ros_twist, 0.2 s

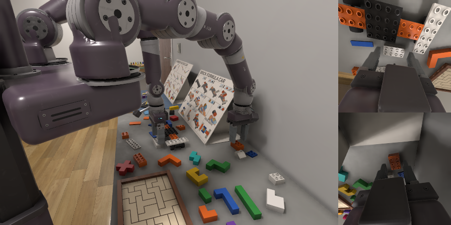R 568 -256 46, -1 0 -100, 89 -46 -1, 45. L 367 19 42, 0 0 -100, -45 -89 0, 77. Base. Camera -133 -529 447, 67 64 -37, 68 -73 -3

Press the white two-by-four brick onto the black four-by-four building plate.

right_twist: {linear: {x: 0.005, y: -0.002, z: -0.013}, angular: {x: 0.00, y: 0.00, z: 0.00}}
right_gripper: {position: 0.045}
left_twist: {linear: {x: 0.001, y: -0.001, z: -0.003}, angular: {x: 0.00, y: 0.00, z: 0.00}}
left_gripper: {position: 0.077}
cmd_vel: {linear: {x: 0.000, y: 0.000}, angular: {z: 0.00}}
